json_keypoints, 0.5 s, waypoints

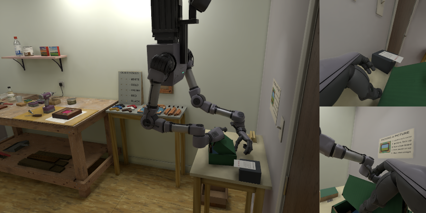R 346 -47 162, 7 80 -60, 68 40 61, 90, tips 16 -6 124, 25 98 127, 5 100 125, -11 40 66, -27 37 59. L 494 -29 63, -25 -65 -72, -86 48 -14, 52, tips 16 -13 125, 24 -80 125, 5 -80 125, -11 -40 66, -27 -38 60. Base. Camera 524 -1380 811, -38 87 -32, 92 39 -4
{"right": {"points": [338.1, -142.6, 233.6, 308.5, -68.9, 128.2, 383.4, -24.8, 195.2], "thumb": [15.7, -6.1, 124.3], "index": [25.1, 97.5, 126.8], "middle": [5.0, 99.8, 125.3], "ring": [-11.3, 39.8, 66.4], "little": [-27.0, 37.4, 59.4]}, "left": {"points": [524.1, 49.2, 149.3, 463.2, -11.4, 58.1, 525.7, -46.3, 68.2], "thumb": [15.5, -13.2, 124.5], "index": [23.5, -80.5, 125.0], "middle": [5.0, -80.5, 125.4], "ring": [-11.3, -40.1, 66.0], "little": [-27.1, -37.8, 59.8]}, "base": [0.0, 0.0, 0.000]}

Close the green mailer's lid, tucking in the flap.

{"right": {"points": [327.4, -149.2, 199.0, 304.3, -70.9, 96.8, 370.5, -30.3, 165.9], "thumb": [14.8, -3.7, 124.6], "index": [24.9, 97.0, 125.7], "middle": [5.0, 93.3, 125.3], "ring": [-11.3, 39.8, 65.4], "little": [-27.3, 37.3, 58.8]}, "left": {"points": [523.6, 49.1, 149.3, 461.3, -10.8, 58.0, 526.5, -47.1, 68.4], "thumb": [17.2, -10.5, 124.6], "index": [24.0, -80.3, 125.0], "middle": [5.0, -80.3, 125.3], "ring": [-11.5, -39.9, 65.7], "little": [-27.2, -38.0, 59.1]}, "base": [0.0, -0.2, 0.000]}
